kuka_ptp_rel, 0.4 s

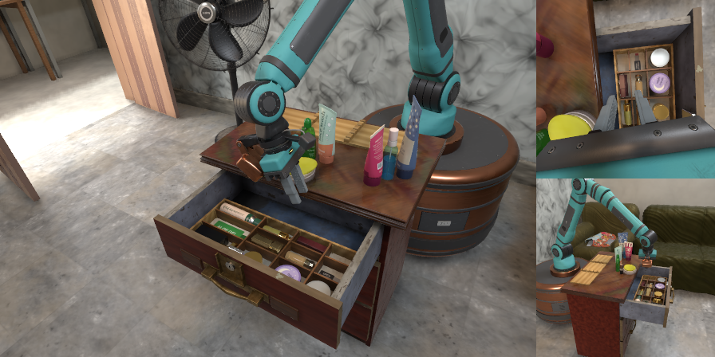R joints -2 26 100 21 63 57, 805 100 655, -14 31 -94, 91 41 0, 32. Camera 1217 555 1152, -47 -65 -59, -77 63 -8

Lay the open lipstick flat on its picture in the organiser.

PTP_REL {A1 9.86, A2 3.53, A3 -3.28, A4 5.54, A5 21.65, A6 -16.17}
GRIP(36.0)
